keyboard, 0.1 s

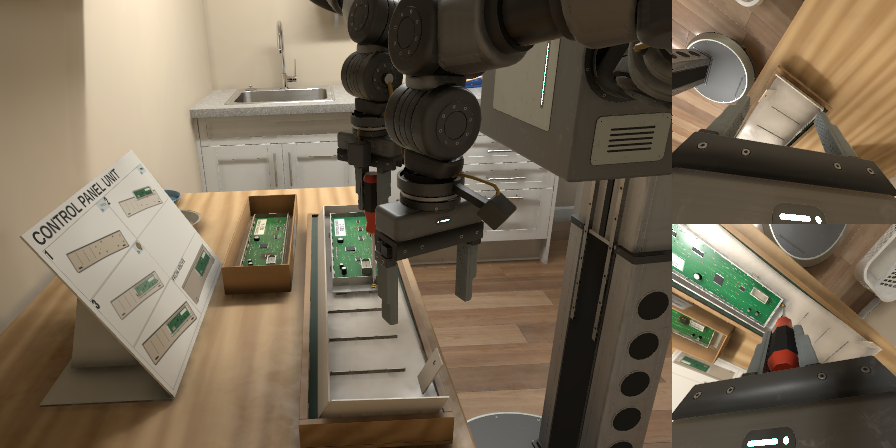R 52 309 823, 1 100 0, 76 0 -65, 28. L 96 316 525, 2 100 0, -90 1 -43, 91. Base. Camera 516, -1 38 92, 100 3 0

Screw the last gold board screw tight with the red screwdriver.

R> w1 q11 x28
